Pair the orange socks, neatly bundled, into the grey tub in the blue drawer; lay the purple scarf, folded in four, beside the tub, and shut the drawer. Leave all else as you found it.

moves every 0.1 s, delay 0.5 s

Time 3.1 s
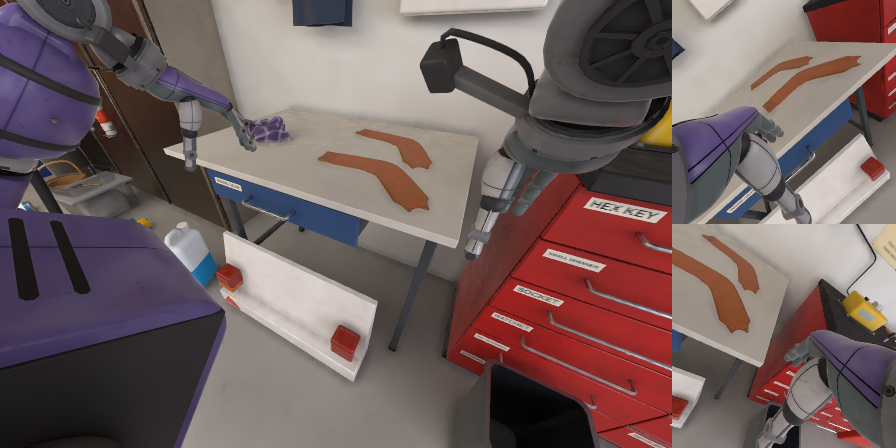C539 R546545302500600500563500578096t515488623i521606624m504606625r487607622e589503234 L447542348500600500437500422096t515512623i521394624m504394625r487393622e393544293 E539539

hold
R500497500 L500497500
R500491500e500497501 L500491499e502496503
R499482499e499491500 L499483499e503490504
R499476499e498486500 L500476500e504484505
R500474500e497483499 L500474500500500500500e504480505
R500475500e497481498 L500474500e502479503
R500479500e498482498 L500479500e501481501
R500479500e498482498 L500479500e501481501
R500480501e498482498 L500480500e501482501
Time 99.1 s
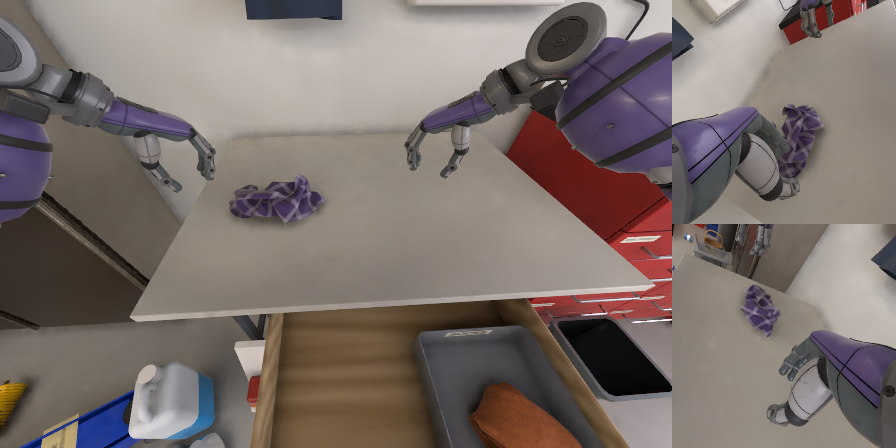C546 R545562346500600500413500549044t515517624i521576626m504576625r488577622e601541278 L435559332500600500429500429038t515480624i521426625m504427626r488426622e395559266 E500546

R450506511508490498500e469499517 L485505516
R449506511508489498500 L485505516
R449506511508489498500 L485506516
R451506511508490498500 L485505515
R451506510508490498500 L485505515500501501500
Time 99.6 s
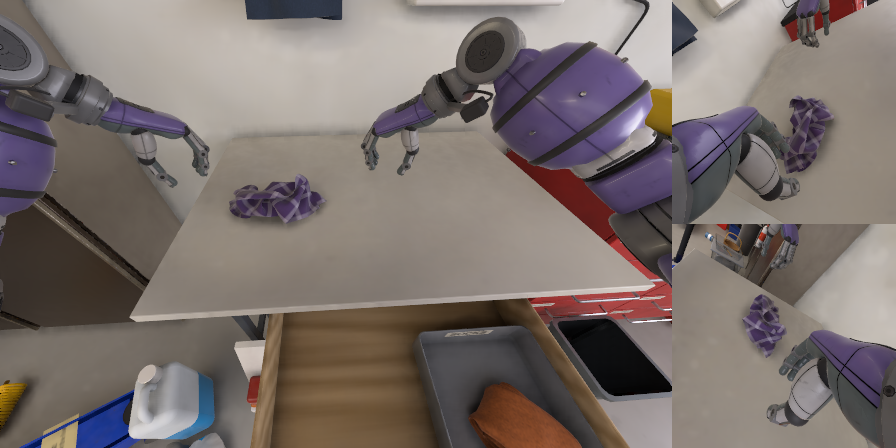C546 R523564351502599512406498535044t515517624i521576626m504576625r488577622e589543287 L428561339500600500429500430038t515480624i521426625m504427626r488426622e396558268 E500546

R452506510508491498500 L486505515
R457505509508491498500 L487505514
R466504507506493499500 L489503511501500500500
R476503505505495499500 L493502508
R487501503 L497501504
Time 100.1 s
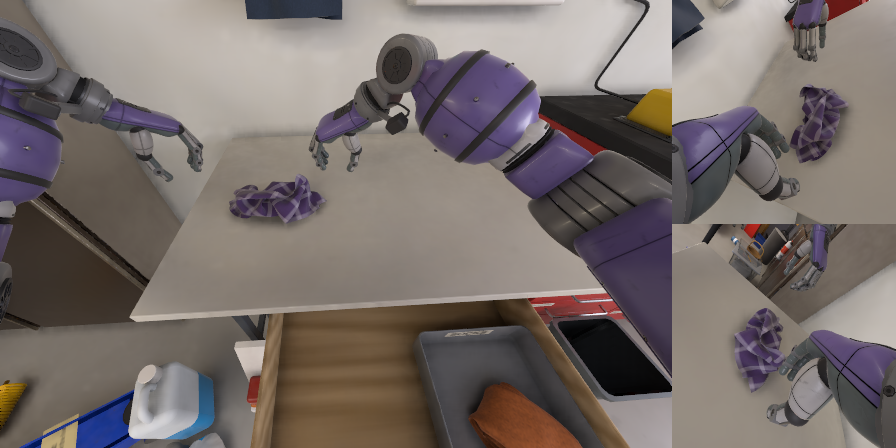C546 R497567357503597526401498517044t515517624i521576626m504576625r488577622e570542295 L420564347500600500429500430038t515480624i521426625m504427626r488426622e398555271 E500546

hold
hold
hold
R501508503e501500500
R501516506
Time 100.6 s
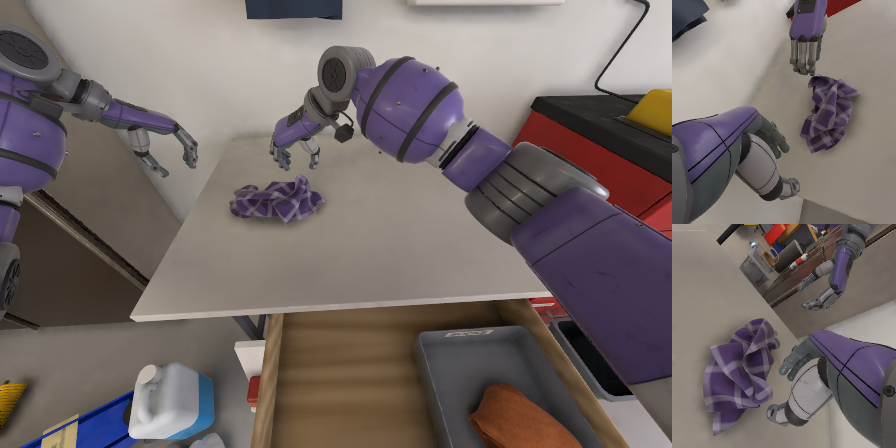C546 R477570362501593537400500503044t515517624i521576626m504576625r488577622e553542298 L414566354500600500428500431038t515480624i521426625m504427626r488426622e400552275 E500546

R501520508
R500521508
R500519508
R500517507
R501510505
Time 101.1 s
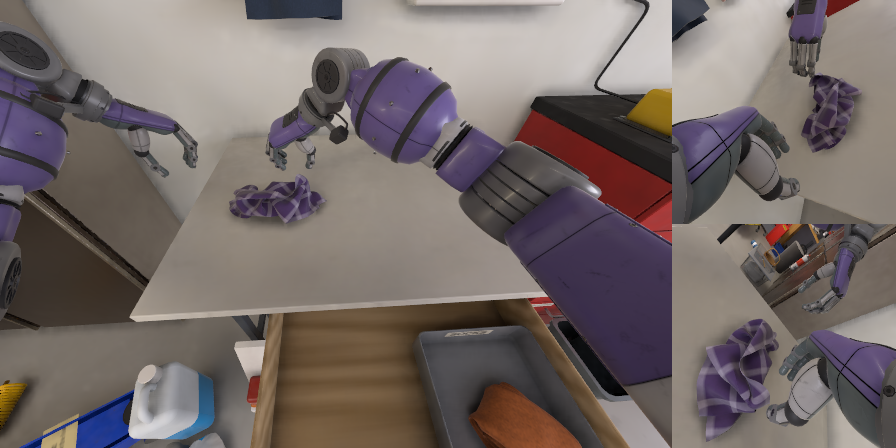C546 R476571363501593538400501502044t515517624i521576626m504576625r488577622e552542298 L414566354500600500428500431038t515480624i521426625m504427626r488426622e400552275 E500546

R500504502
R500500500
Rt500503500i500496500m500497500r500497500
Rt500505500i500494500m500495500r500494500
hold
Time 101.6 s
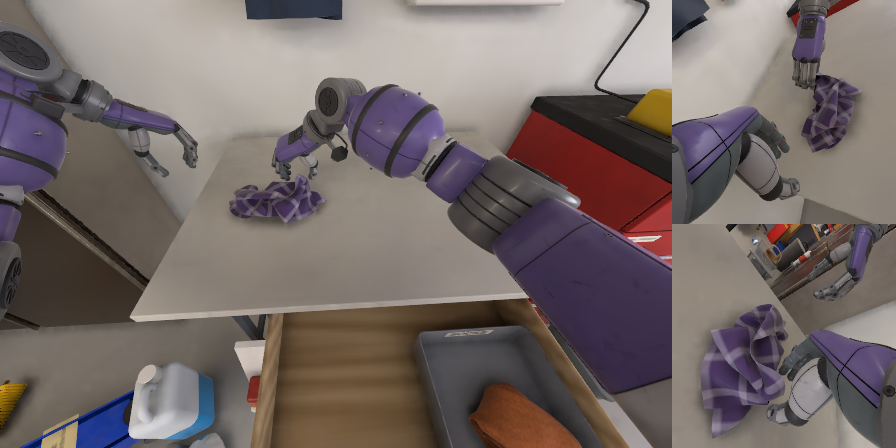C546 R476581367501593537400500502044t515517624i521576626m504576625r488577622e549546298 L414566354500600500428500431038t515480624i521426625m504427626r488426622e400552275 E500546

Rt499504500i500494500m500495500r500494500
Rt499504500i500494500m500495500r500494500
Rt500504500i500494500m500495500r500494500
Rt500504500i500494500m500495500r500494500
Rt500504500i500494500m500495500r500494500
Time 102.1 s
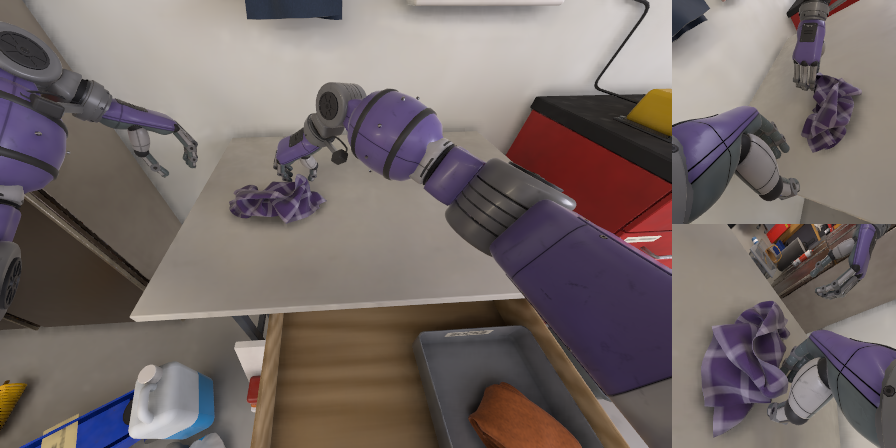C546 R477582367501593538400500502035t516521624i521571626m504572625r488572622e549546298 L414566354500600500428500431038t515480624i521426625m504427626r488426622e400552275 E500546

Rt500504500i500494500m500495500r500494500
Rt500505500i500494500m500495500r500494500
Rt500505500i500494500m500495500r500494500
Rt500505500i500493500m500495500r500494499
Rt500505500i500493499m500495500r500494499
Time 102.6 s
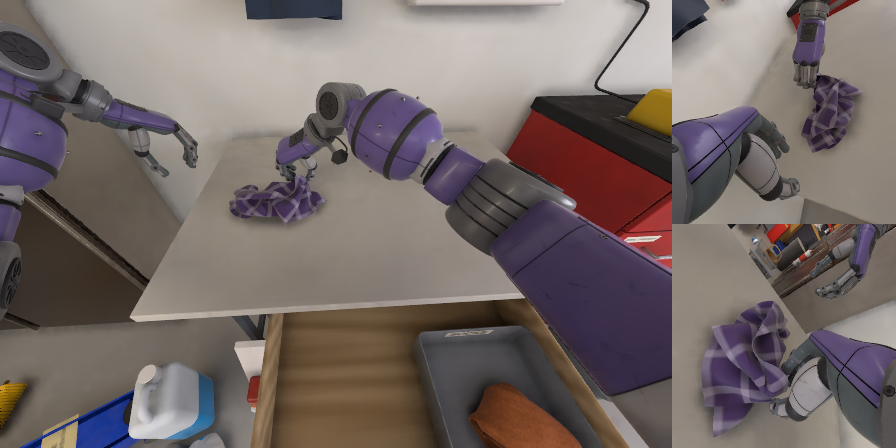C546 R477582367501593538400500502023t515526624i521563626m504565625r488564622e549546298 L414566354500600500428500431038t515480624i521426625m504427626r488426622e400552275 E500546

Rt500505500i500493499m500495500r500494500
Rt500505500i500494499m500495500
Rt500505500m500495500r500495500
Rt500506500m500495500
Rt500503499m500494499
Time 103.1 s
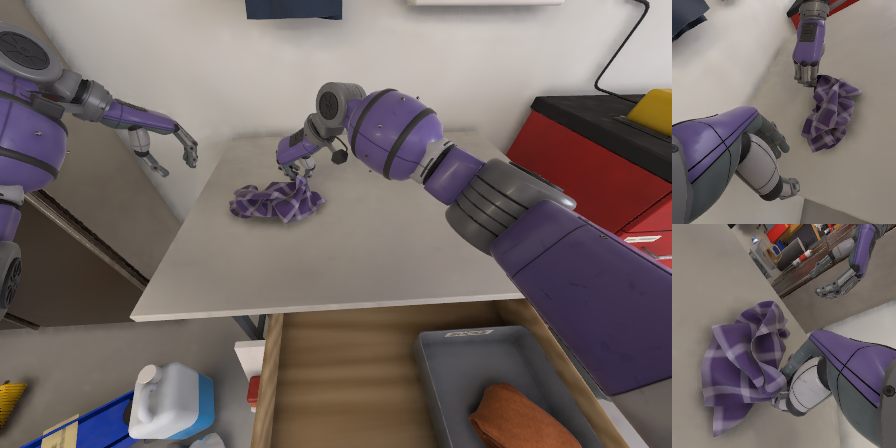C546 R477582367501593538400500502008t515533624i521554626m504557625r488555622e549546298 L414566354500600500428500431038t515480624i521426625m504427626r488426622e400552275 E500546

Rt501509497i500495498m500498499
Rt501514495i499492497m500497498
R500499500t502519494i499491496m500497498
R500490500
R500480500
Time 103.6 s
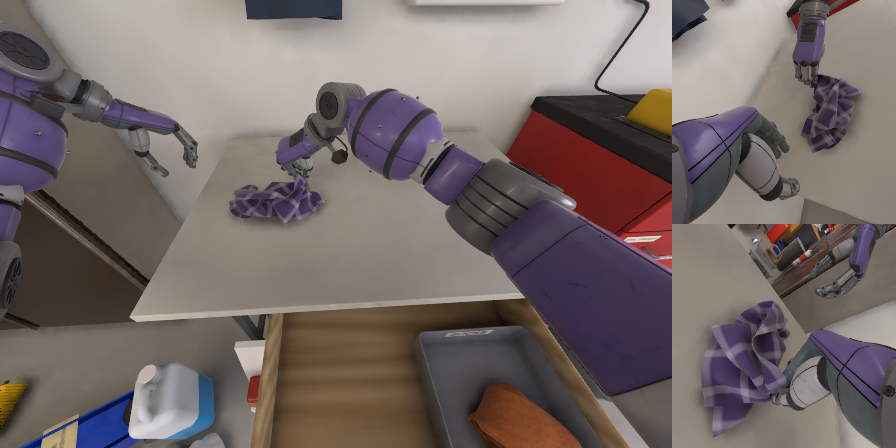C546 R477582367501593538400500502000t515536626i521549625m504549626r488547622e549546298 L414566354500600500428500431038t515480624i521426625m504427626r488426622e400552275 E500546

R501473499
R502472497499501500500
R504474497497505501500
R505479496495510502500
R507479495494513502500
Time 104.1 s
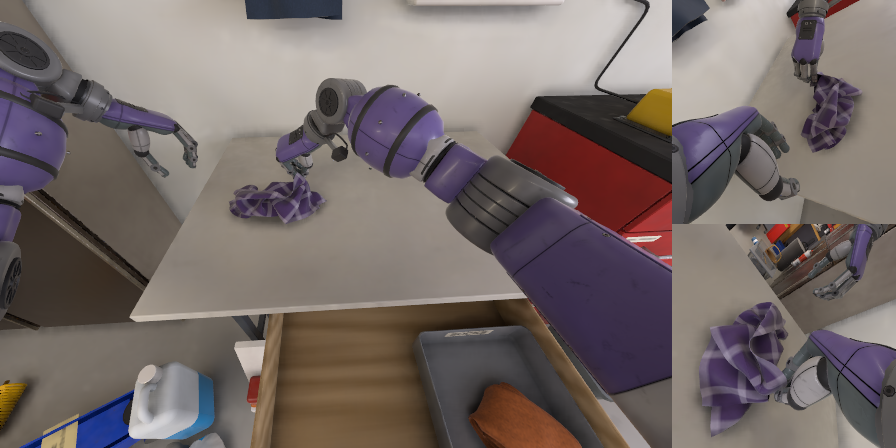C546 R477579367501593538400500502000t513540624i523549625m504548625r488547622e549545298 L414566354500600500428500431038t515480624i521426625m504427626r488426622e400552275 E500546

R508479493493513501500
R508479492493513501500e508485501
R508480493493512501500
R509479493493513502500 L502501502
R508478492493513502500 L505502505t500503500i500498500m500497500r500497500
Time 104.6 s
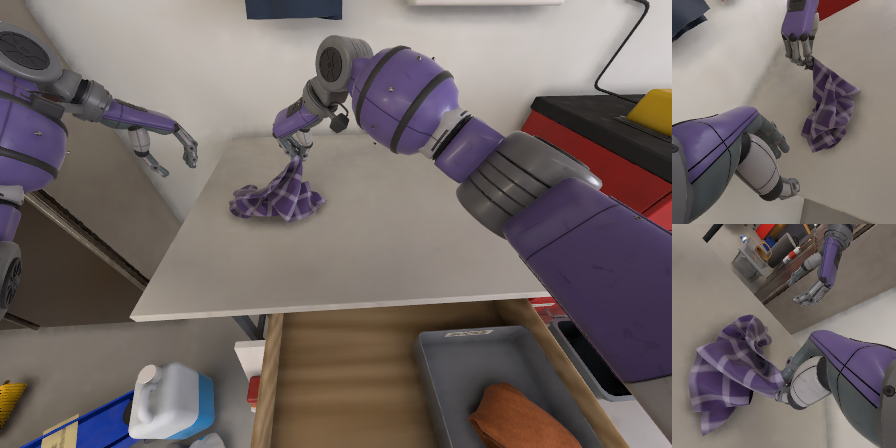C546 R478566365503594533401499512000t513540624i523549625m504548625r488547622e550539299 L414566354500600500428500431038t515480624i521426625m504427626r488426622e400552275 E500546

R510478492494512502500 L509505508t500506500i500494500m500494500r500494500
R512476491494511502500 L513507511
R513475490493510503500 L518509516
R512475489493509504500 L522511520
R513475490493508504500 L523512522
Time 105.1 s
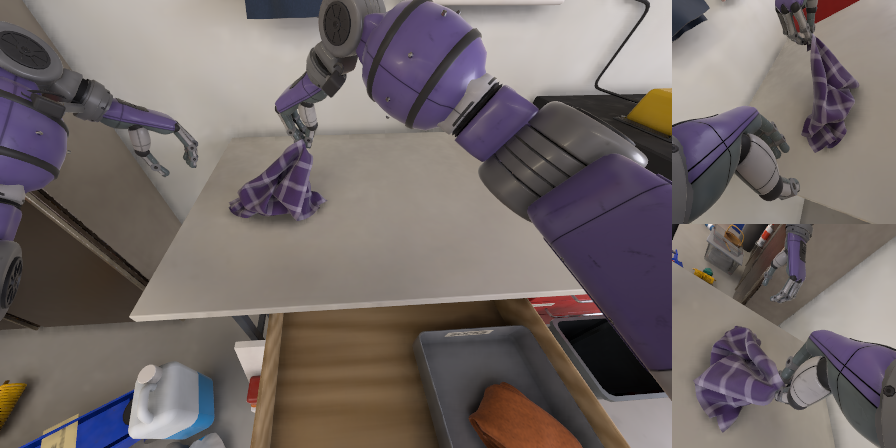C546 R483555361507598520406499534000t513540624i523549625m504548625r488547622e554532299 L414566354500600500428500431038t515480624i521426625m504427626r488426622e400552275 E500546

R513477490494508503500 L523512521
R511479491495507503500 L521511519
R509485493496506502500 L516508514
R505491496 L510505509
hold
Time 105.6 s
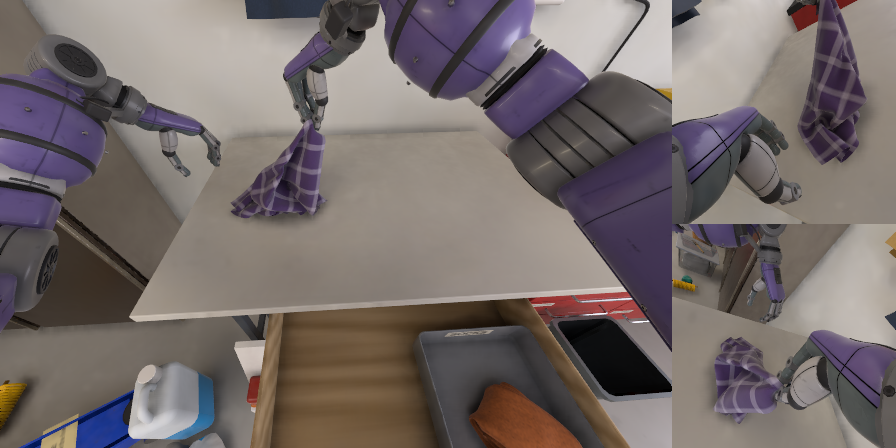C546 R489543356504600508414499551000t513540624i523549625m504548625r488547622e559527298 L423571362500600500428500431050t515485624i521421625m504421626r488420622e406552280 E500546

R500500500499500500500
R499500500
hold
hold
hold
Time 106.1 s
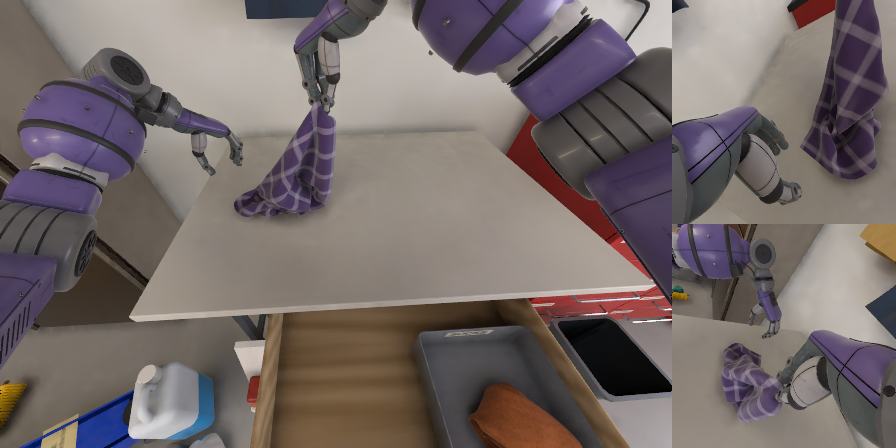C546 R493535352501600500419500559000t513540624i523549625m504548625r488547622e562523297 L431575370500600500428500431050t515485624i521421625m504421626r488420622e414550286 E500546

hold
hold
hold
hold
hold
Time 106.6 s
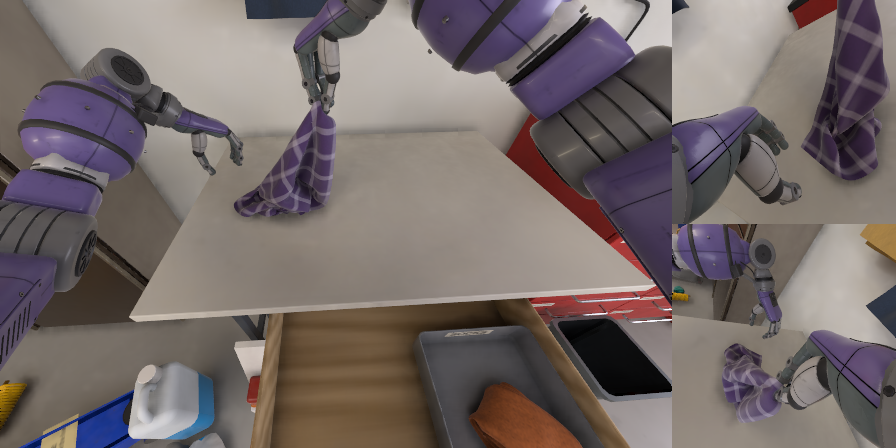C546 R493535352501600500419501559000t513540624i523549625m504548625r488547622e562523297 L431575370500600500428500431050t515485624i521421625m504421626r488420622e414550286 E500546

L507501500500497502500t500499500i500501500m500501500r500501500
L515503499501493505500
L525506499502490508500
L529507499502487509500
L529508500502486509500
L526509500503487508500
L518515500502492506500
L510520500501496503500
R500500500 L504524500
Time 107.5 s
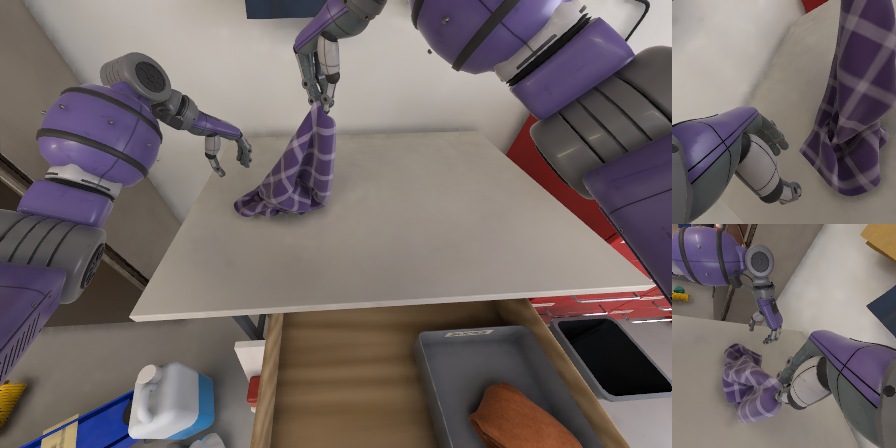C546 R493535352501600500419501559000t513540624i523549625m504548625r488547622e562523297 L438577370492600501436496423048t515485624i521421625m504422626r488421622e415554285 E500546

L501524500
L500524500
L499521500t500497500i500503500m500503500r500503500
L498514497t500495500i500505500m500506500r500505500
L497504495499500501500i500505500r500505500
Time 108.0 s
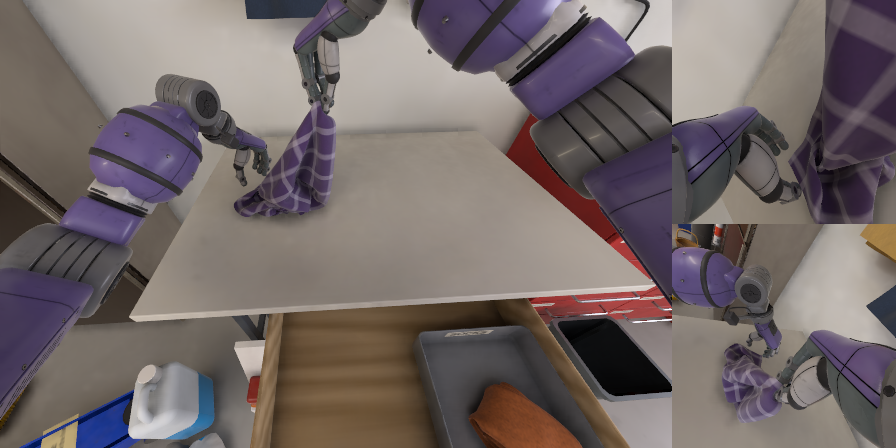C546 R493535352501600500419501559000t513540624i523549625m504548625r488547622e562523297 L447584370481598502450492414048t515484624i521421625m504422626r488421622e419560285 E500546

L495504493t500496500i500505500m500506500r500506500
L495504494t500496500i500505500m500506500r500506500
L496505495501501499500i500505500m500506500r500506500
L497506496504501497500t500496500i500505500m500506499r500506500
L497506497507502495500t500496500i501505500m500506499r500506500
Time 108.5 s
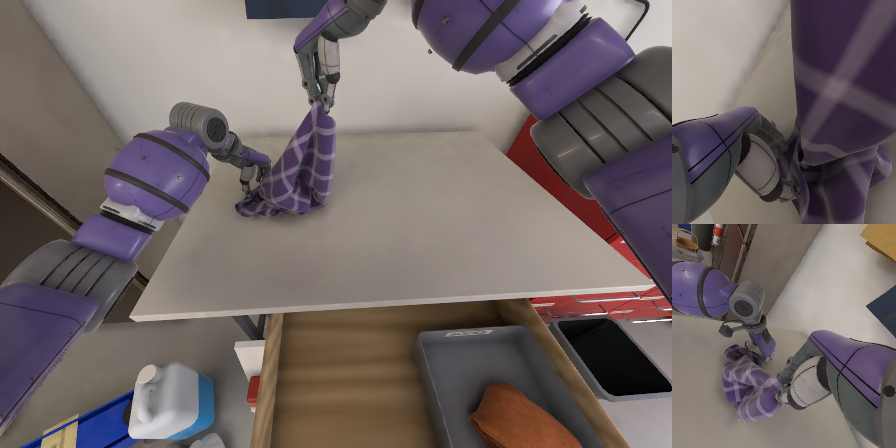C546 R493535352501600500419501559000t513540624i523549625m504548625r488547622e562523297 L447593369481598503450493414042t515481624i521424625m504426626r488425622e419565282 E500546

L497506497508502495500t500496500m500505500r500506500
L498505498505501497500t500496500i501505500m500504500r500506500
L499505499502500499500t500496500i500505500m500504500r500506500
L499505500501500499500t500496500i500505500m500505500r500506500
L499505500501501499500t500495500i500505500m500505500r500506500
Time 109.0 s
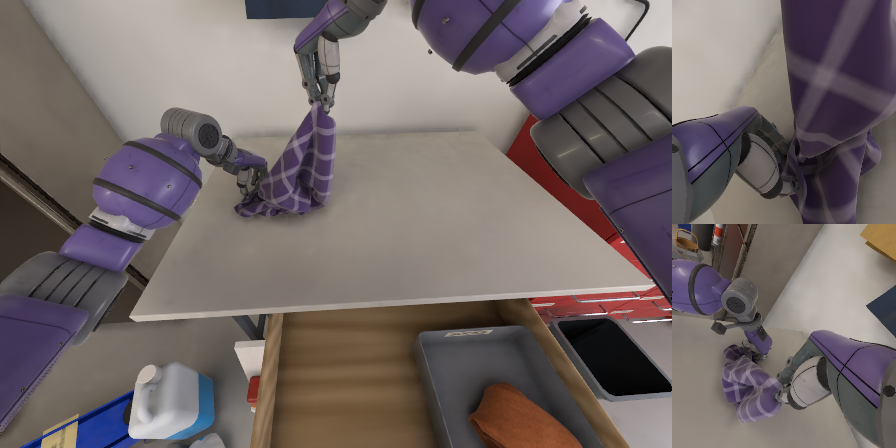C546 R493535352500600500419501559000t513540624i523549625m504548625r488547622e562523297 L446593367484598507449498414029t515476624i520430625m504435625r488434622e416567279 E500546

L499506501501501499500t500494500i500505500m500505500r500506499
L499506501502501499500i500505500m500505500r500506499
Lt501494500i500505500m500505500r500506500
Lt501493500i500505500m500505500
Lt501493500i500505500m500505500r500504500
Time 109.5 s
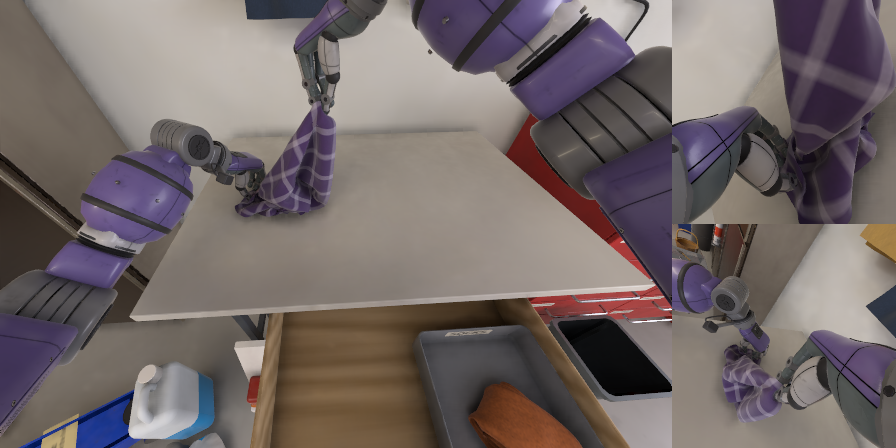C546 R493535352500600500419501559000t513540624i523549625m504548625r488547622e562523298 L445593367489598515448507415017t514472624i521438625m504443625r488444622e412571275 E500546

Lt501492500i500506500m500505500
Lt502492500i500506500
Lt502491499i500507498
Lt502489499
Lt502490498i500502499
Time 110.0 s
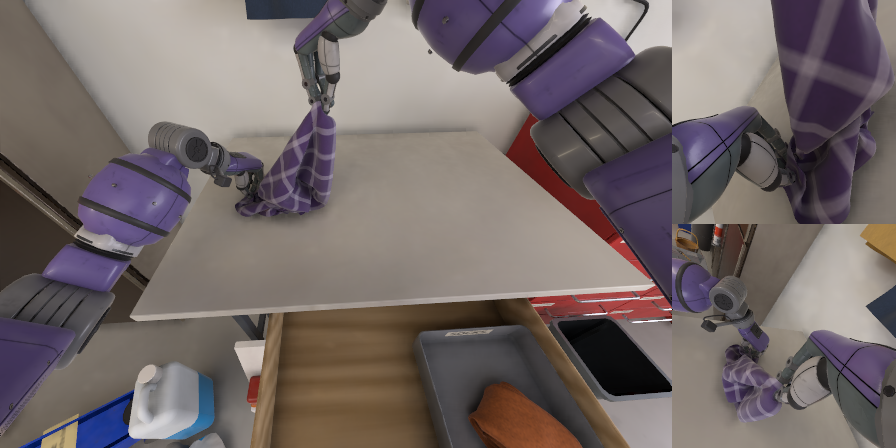C546 R493535352501600500419501559000t513540624i523549625m504548625r488547622e562523298 L445593367489598517447509416005t513467625i521444626m504450625r488451622e412571274 E500546

Lt502486496i499504499m500504498
Lt503481494i499507498m500506497
Lt504478492i498509496m500507496
hold
hold
